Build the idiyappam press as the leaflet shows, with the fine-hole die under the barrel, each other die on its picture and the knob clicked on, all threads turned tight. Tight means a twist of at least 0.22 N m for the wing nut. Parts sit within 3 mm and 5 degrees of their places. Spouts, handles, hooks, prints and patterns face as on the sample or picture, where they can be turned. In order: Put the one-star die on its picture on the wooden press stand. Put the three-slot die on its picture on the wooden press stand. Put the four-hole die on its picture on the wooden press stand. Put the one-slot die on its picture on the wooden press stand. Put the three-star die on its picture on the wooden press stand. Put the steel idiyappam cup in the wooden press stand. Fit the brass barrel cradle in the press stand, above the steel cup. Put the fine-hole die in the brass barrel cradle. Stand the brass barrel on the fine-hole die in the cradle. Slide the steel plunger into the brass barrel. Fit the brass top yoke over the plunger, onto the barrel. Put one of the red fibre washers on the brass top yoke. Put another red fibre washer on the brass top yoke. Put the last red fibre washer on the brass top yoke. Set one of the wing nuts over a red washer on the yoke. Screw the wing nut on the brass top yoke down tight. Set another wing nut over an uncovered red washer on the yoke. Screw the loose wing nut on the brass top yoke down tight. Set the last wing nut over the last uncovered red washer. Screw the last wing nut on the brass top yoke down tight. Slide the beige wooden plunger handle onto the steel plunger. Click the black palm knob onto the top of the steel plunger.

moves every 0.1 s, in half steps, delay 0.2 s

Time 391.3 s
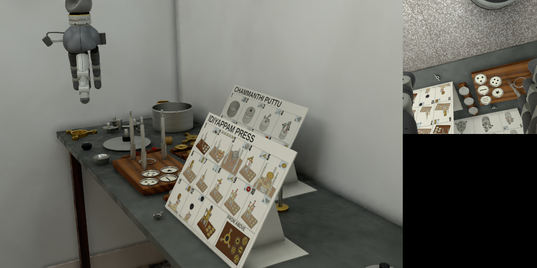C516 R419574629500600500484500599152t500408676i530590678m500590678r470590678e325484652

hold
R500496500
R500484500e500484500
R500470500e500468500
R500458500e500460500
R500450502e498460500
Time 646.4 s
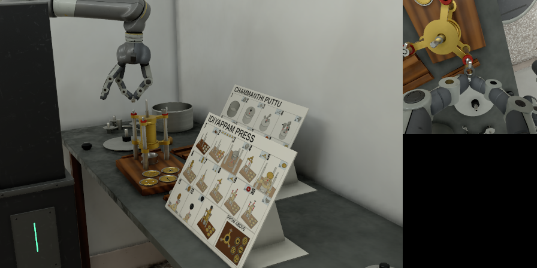C516 R441596710492600500400492495000t500487675i530595676m500509677r470595676e348522717

hold
hold
hold
R500518500496498502500
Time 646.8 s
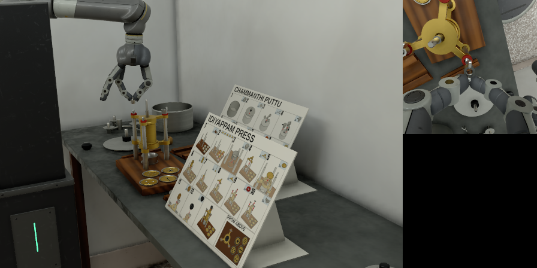C516 R440597710491600500400491495000t500487675i530595676m500509677r470595676e348522717

R500534500495498503500
R502534501496500502500
R500524500
R500512497
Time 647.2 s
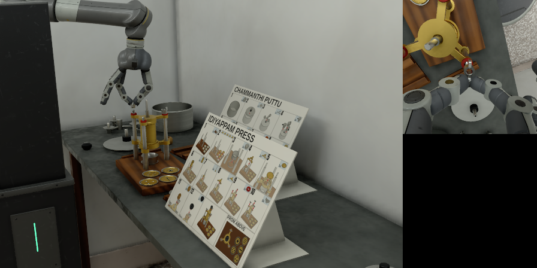C516 R440602710490599497401490495000t500487675i530595676m500509677r470595676e349525719

hold
R500500500
hold
R500500500t500506498m500492497
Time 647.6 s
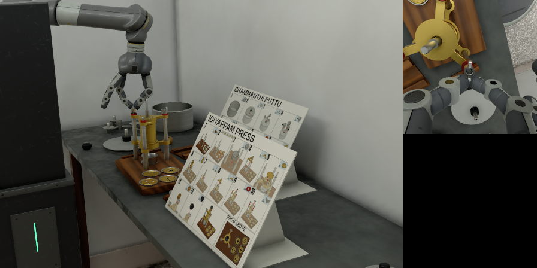C516 R440604710490599497401490495000t500487675i530595676m500509677r470595676e349526719

Rt500502499m500497499
Rt500499500m500501500
Rt500498500m500502500
Rt500496500m500503500
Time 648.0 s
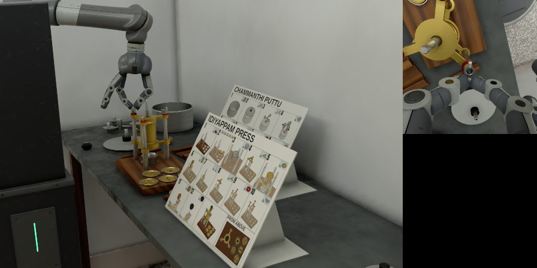C516 R440604710490599497401490495002t500486675i530595676m500511678r470595676e349527719

Rt500496500m500504500
Rt500487500i500514493m500512500r500514493
Ri500520489m500513500r500520489
Ri500522486r500520488
Ri500516489r500516489
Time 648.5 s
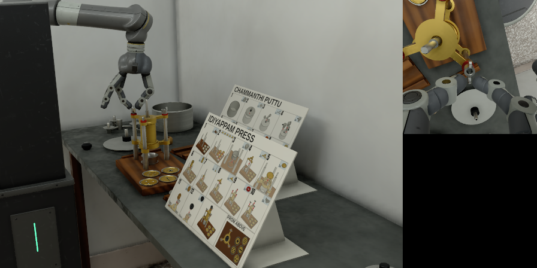C516 R440604710490599497401490495016t500479675i530602673m500518677r470602673e349527719

Ri500511491r500511491
Ri500507494r500507494
Rr500503497
Ri500505496r500505496
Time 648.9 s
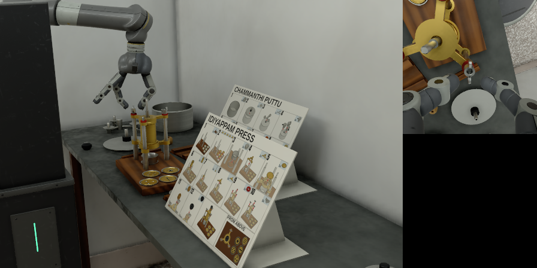C516 R440604710490599497401490495030t500472675i530621661m500526678r470620661e349527719

Rt500499501
hold
Ri500501499
R499500502500496500500
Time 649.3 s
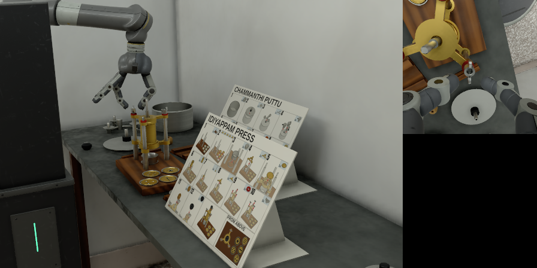C516 R440604710490599497401490495031t500471676i530625657m500526678r470624657e349527719

R491500511500484500500
R481500520500470497500
R467500517500464497500
R457500508503464497500
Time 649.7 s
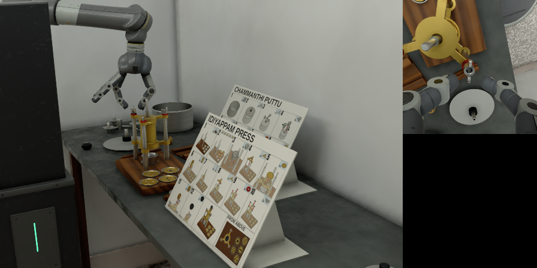C516 R439604711491599496401490486032t500471676i530625657m500526678r470625657e346525718

R455500491503464497500
R458500475501464498500
R472500461501462498500
R490500455501462498500
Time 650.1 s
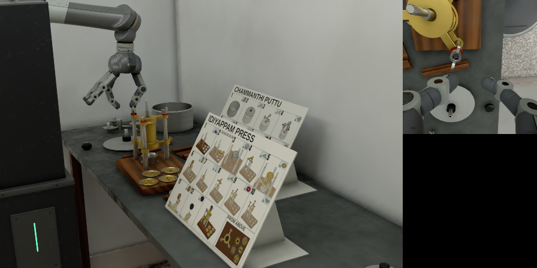C516 R430604711494600495409493459032t500471676i530625657m500526678r470625657e335521714

R510500469501464498500
R522502492501466498500
R532502506501464498500
R539500509501464498500
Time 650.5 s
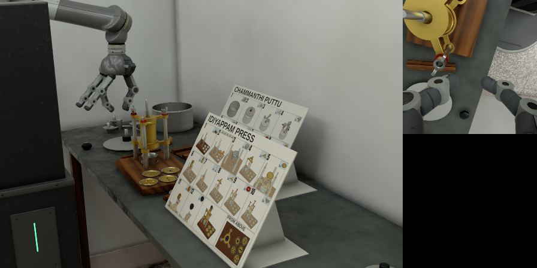C516 R430604704497600496426495432032t500471676i530625657m500526678r470625657e336515712

R544500500503464497500t500499500
R547500487504464498500
R538500470503464500500
R527500458504464498500
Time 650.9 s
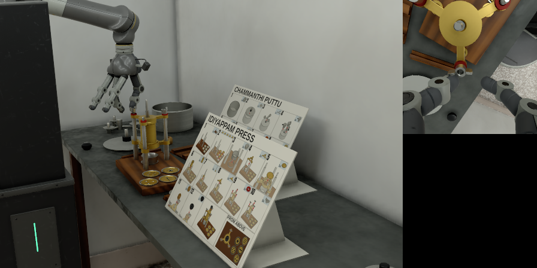C516 R439604704499600497449497414031t500472676i530625657m500526678r470625657e345510712

R507500454504464498500e517470488
R491500458501468498500t500501499e502472486
R472500471500482500500t500503499e480480486
R456502490500494500500
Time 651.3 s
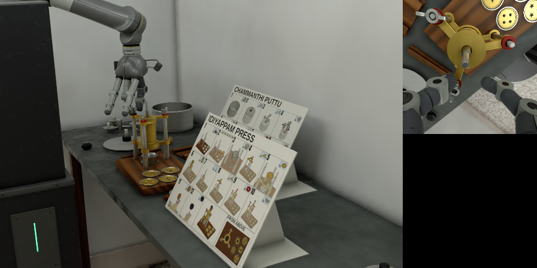C516 R443604697500600500471500404034t500468677i530625657m500526678r470625657e350502710

R456502513t500503499
R463500529
R481502539
R500502544
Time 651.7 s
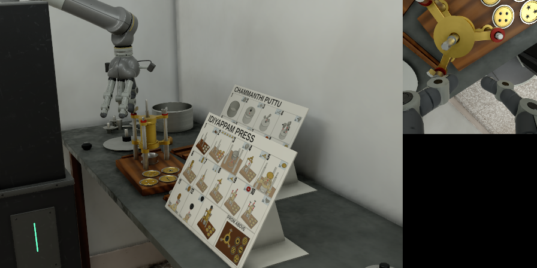C516 R435604696501600500476500403029t500474675i530625657m500526678r470625657e342502708

R518502538t500497501
R532502527t500496502
R540500508t500495502
R540500489t500495502
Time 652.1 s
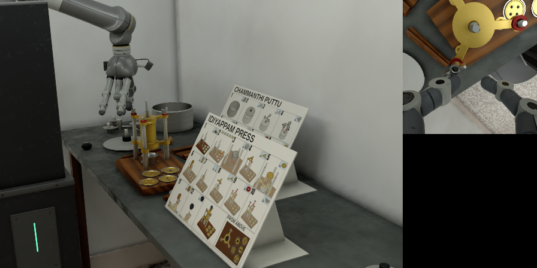C516 R436605703500600500477500403028t500475674i530625657m500526678r470625657e344504709

R530500473
R516500462
R495500459t500501500
R478500464t500503499
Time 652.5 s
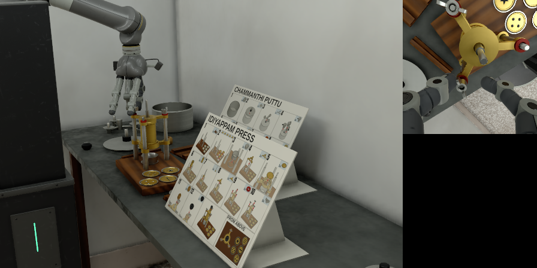C516 R443605700500600500477500403035t500468677i530625657m500526678r470625657e351503710

R464500478t500504499
R454502496t500505499
R456502518t500504499
R468502533
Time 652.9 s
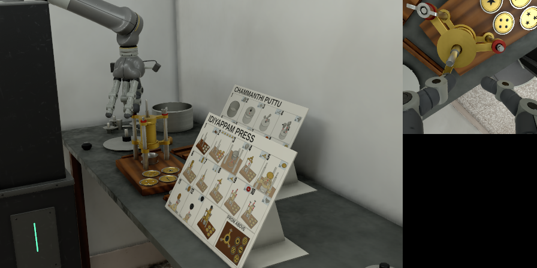C516 R438605694501600500476500403032t500470676i530625657m500526678r470625657e346501708

R487502541
R503502544
R522502536t500497501
R535500524t500495501
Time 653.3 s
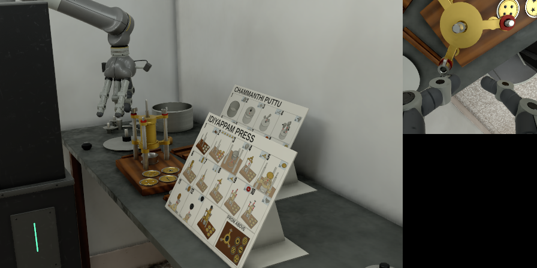C516 R434605700501600500476500403027t500475675i530625657m500526678r470625657e341503708

R543500505
R541500485t500495501
R528500469
R512500461
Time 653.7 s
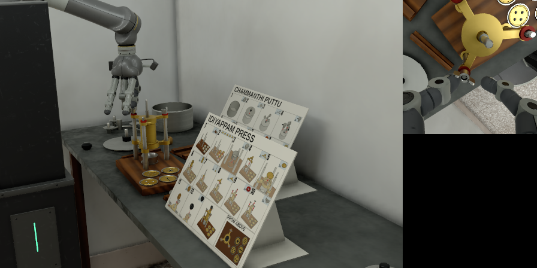C516 R442605703500600500477500403033t500470676i530625657m500526678r470625657e349504710

R492500460t500501500
R476500467t500503499
R463500482t500505499e467500493
R453502500t500505499
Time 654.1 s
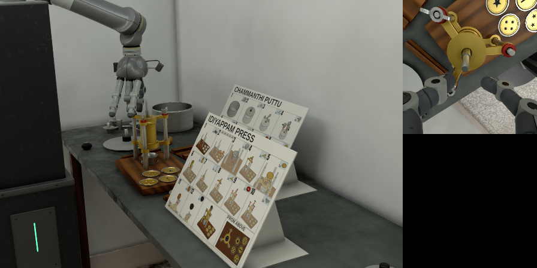C516 R443605695500600500476500403036t500466677i530625657m500526678r470625657e350501709

R456502521t500504499
R471502535
R491502542
R508502543t500498501
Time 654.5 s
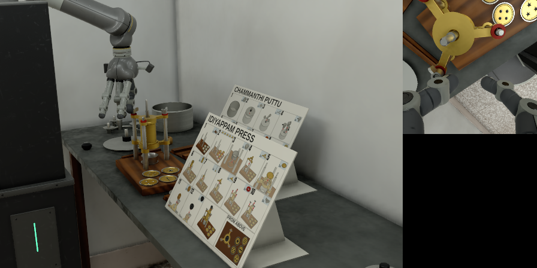C516 R434605697501600500476500403029t500474675i530625657m500526678r470625657e341502708

R526502535
R537500521t500496502
R543500499t500495502
R539500481t500496501
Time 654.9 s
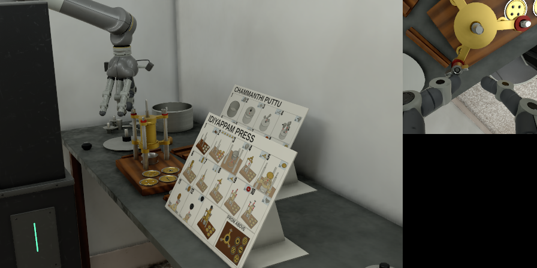C516 R438605704500600499476500403029t500474675i530625657m500526678r470625657e345504710

R525500466
R509500458
R489500460
R472500469t500503499
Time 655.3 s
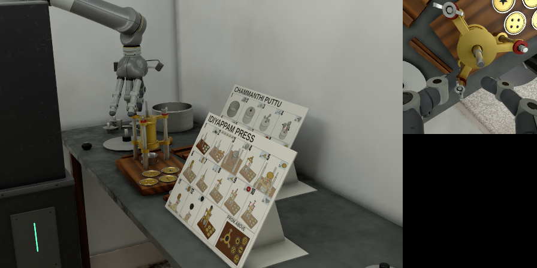C516 R444605698500600500477500403035t500467677i530625657m500526678r470625657e351503710

R460500485t500504499
R454502506t500504499
R461502525t500503499
R475502536
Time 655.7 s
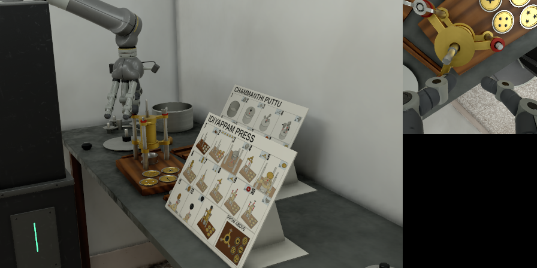C516 R437605694501600500476500403032t500471676i530625657m500526678r470625657e345501708

R494502545
R511502543t500498501
R528502531t500497501
R539500519t500496502
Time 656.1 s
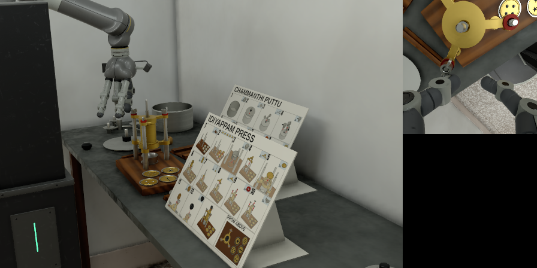C516 R434606701501600500476500403028t500475674i530625657m500526678r470625657e342504709

R531502513t500495502
R514504512
R504502508
Rt500499500
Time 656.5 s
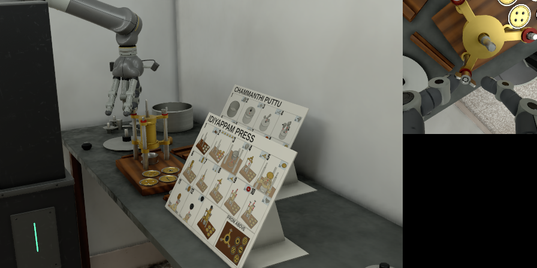C516 R440606705500600500477500403032t500471676i530625657m500526678r470625657e347505711

Rt500501499
hold
Rt500506499m500497500
Rm500496501
Rt500505500
Rt500499500m500496500
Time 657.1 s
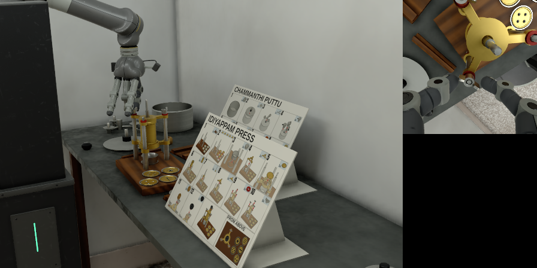C516 R440606706500600500476500403027t500473676i530625657m500524678r470625657e347505711

R500500500t500501500m500498499
Rt500511496i500497503m500483493r500497503
Rt500520492i500493506m500472487r500493506
Rt500515495i500493506m500479492r500493506
R500498500500502500500t500511496i500492506m500484494r500492506
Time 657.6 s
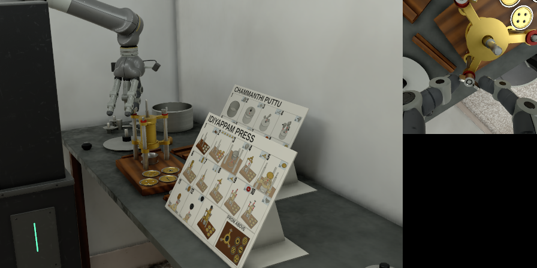C516 R440606706500600500476500403020t500476675i530624658m500520677r470624658e347505711

R500498500500516500500t500513495i500492506m500481492r500492506
R500498500500532500500t500515493i500492506m500477489r500492506e493526512
R499498502500544500500t500518492i500492505m500473487r500492505
R500498500500550500500t500521490i500492505m500470484r500492505
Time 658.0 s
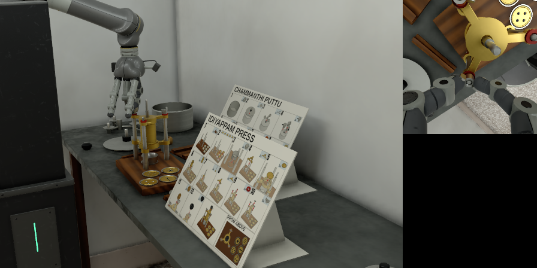C516 R440606706500600500469500405011t500480674i530614666m500515676r470614666e346508712

R500498500502552501500t500521490i500493504m500468483r500492505
R500498500500552500500t500524489i500492504m500466482r500492505
R500498500500552500500i500493504r500493504
R500498500501554498500i500494503
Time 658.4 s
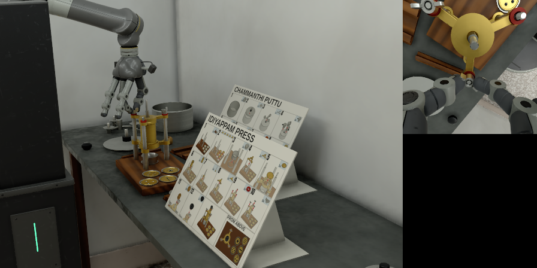C516 R440606706500600500436500423010t500481674i530605672m500514675r470605672e344515715

R500498500501554498500i500495502
R500498500500554500500
R500498500502554501500i500497501r500498501
R500498500500552500500
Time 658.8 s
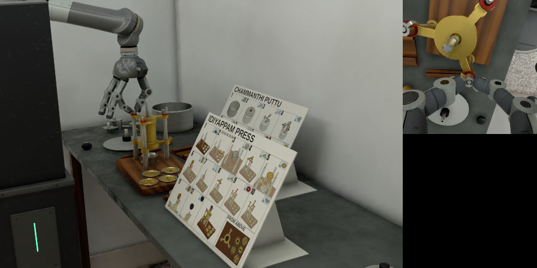C516 R440606706500600500412500453010t500481674i530597675m500515676r470599675e343522717

R500498500500546500500
R500498500501536498500
R500498500501522498500
hold
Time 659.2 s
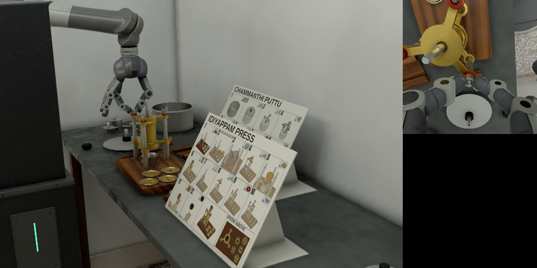C516 R440606706500600500401500488010t500481674i530595676m500515676r470598675e342528718

hold
hold
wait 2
R500496500
R500496500500506500500
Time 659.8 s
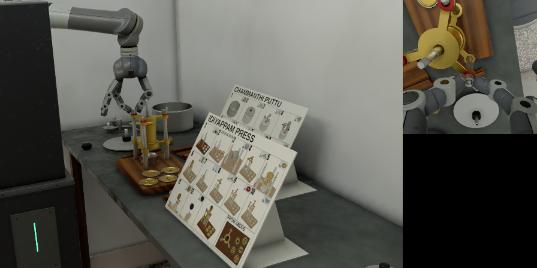C516 R440606706500600500401500490010t500481674i530595676m500515676r470598675e342528718

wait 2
Rt500512495m500482492
Rt500499500m500499500
Rt500499500m500501500
Rt500498500m500502500
hold
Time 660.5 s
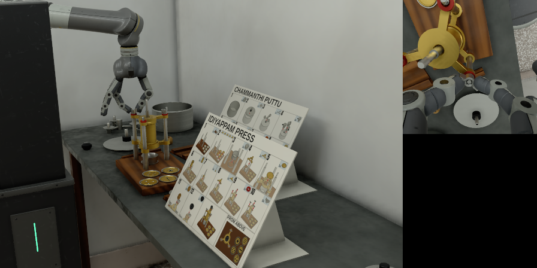C516 R440606706500600500400500491014t500479675i530595676m500516677r470598675e342528718

hold
Rt500499499m500500499
hold
Rt500500499
hold
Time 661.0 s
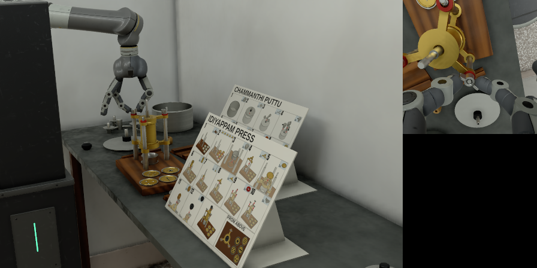C516 R440606706500600500400500492019t500477674i530595676m500519676r470598675e342529718

hold
R500476500t500495500i500505497m500505500r500505497
R500454500500500500500t500493501i500516491m500508501r500515491
R499446504502492501500t500493501i500517491m500509501r500516490
R498452514502482501500t500496501i500521487m500506501r500516489
R500464531500464503500t500498501i500515489m500503501r500514490
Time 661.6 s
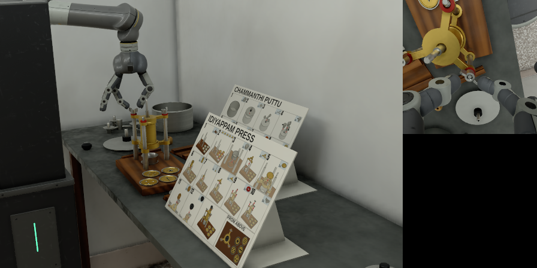C516 R440598706500600501401500490031t500472675i530608669m500526677r470609669e342522717

R498474546502444504500i500511492r500511492
R498486556502430504500i500506495
R497496560502426504500r500502498
R496504561502424504500r500502498e520466488
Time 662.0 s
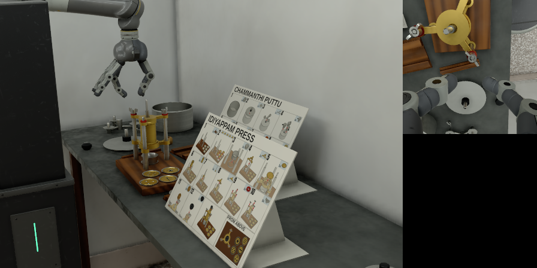C516 R440592714498600501409498459036t500470675i530622659m500529678r470623658e344511713

R496510561501424506500e525472492
R497516563501424506500e529478496
R497520563501424506500e531484497
R496524561501424506500r500503497e531490500
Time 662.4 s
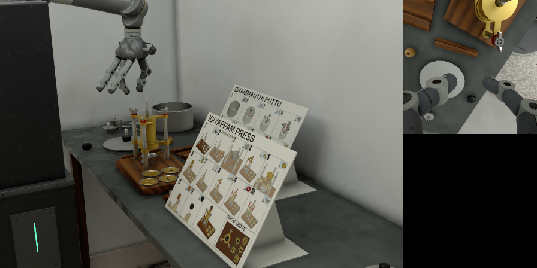C516 R439594727493600499447495415036t500469675i530625657m500529678r470622659e349505711

R496524561499424504500e531496503
R496526564499424504500e530502504
R496528564499424504500e528510507
R496528561497424503500
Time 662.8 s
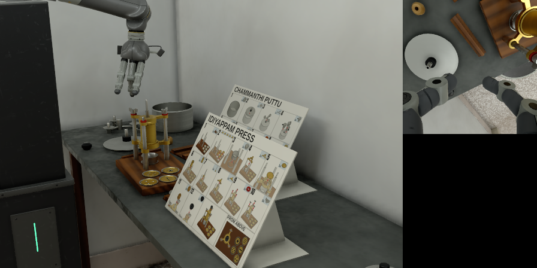C516 R438600743491599492512493401036t500469675i530625657m500529678r470622659e357504712

R496528561496424502500
R494528563496424502500
R494528563497424500500
R494528560497424500500
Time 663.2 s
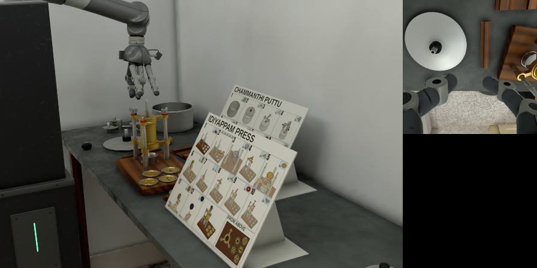C516 R437606757496599484565490425036t500469675i530625657m500529678r470622659e363508714

R494526560496424499500
R494528560497424497500
R493528562497424497500
R494528560497424497500
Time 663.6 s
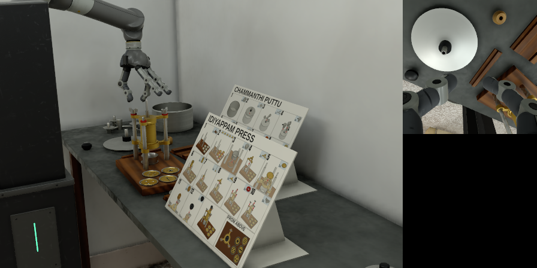C516 R437611769505598481594489468036t500469675i530625657m500529678r470622659e366513716

R494528560498424496500
R494528560498424496500e494526508
R493528559498422496500e494524508
R495528559499422494500e497512503
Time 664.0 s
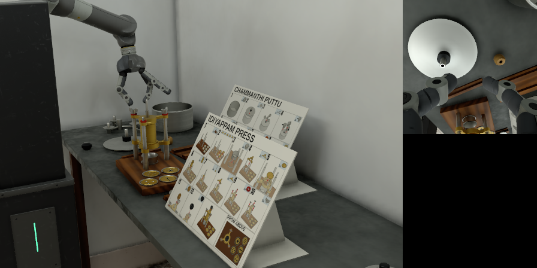C516 R435618782517597485596487526036t500469675i530625657m500529678r470622659e367520718

R497528557501424493500
R497528557502424494500
R495528559502424494500
R497530557502426494500
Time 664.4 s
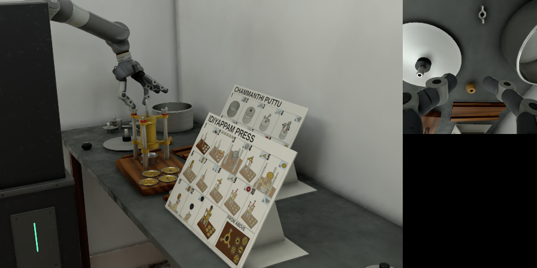C516 R434625797527596499558484580036t500469675i530625657m500529678r470622659e368523719

R498532553504428495500
R498536543504440495500
R500538531504458498500
R499544517503478500500
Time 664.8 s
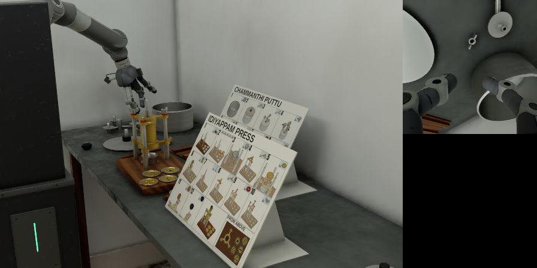C516 R434631809528595513513482598036t500469675i530625657m500529678r470622659e373525720

R501544506503492500500
R498528499
R500508497
hold
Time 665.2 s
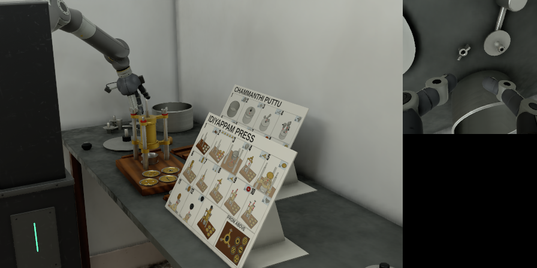C516 R433640812526595519498481598036t500469675i530625657m500529678r470622659e376530720

hold
hold
hold
R502522501
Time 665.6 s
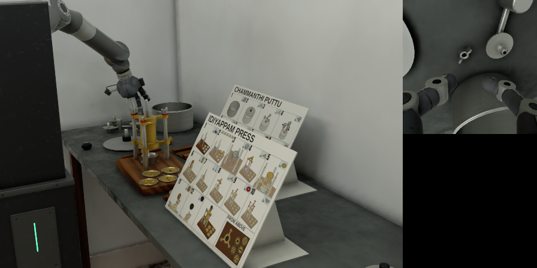C516 R433640812526595519498481598036t500469675i530625657m500529678r470622659e376529720

R503544503
R503554500
R502546501500498500500
R498536499
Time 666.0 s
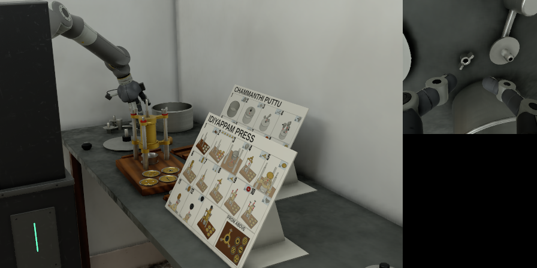C516 R434648812526595519499481598036t500469675i530625657m500529678r470622659e377535721

R498526499500500500500
hold
hold
hold
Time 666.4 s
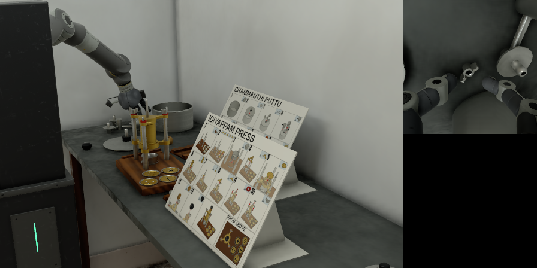C516 R434653812526595518498481598035t500470675i530625657m500529678r470622659e378540721

R499510502t500499501
R499514502
R499514502502500501500
hold
hold
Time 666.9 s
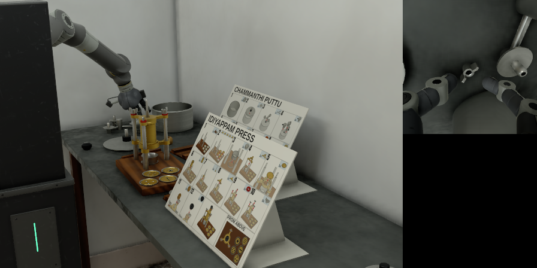C516 R434653812526595518498482598035t500470675i530625657m500529678r470622659e378540721

R499518502
R499520502
R499522502t500499502
hold
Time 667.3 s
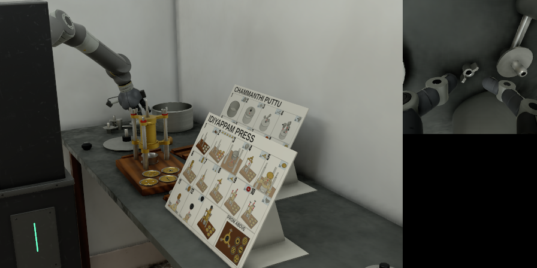C516 R434653812526595518498482598035t500470675i530625657m500529678r470622659e378541721

hold
Rt500504501m500495500r500503498
hold
Rt500504500
Rt500504500m500495500
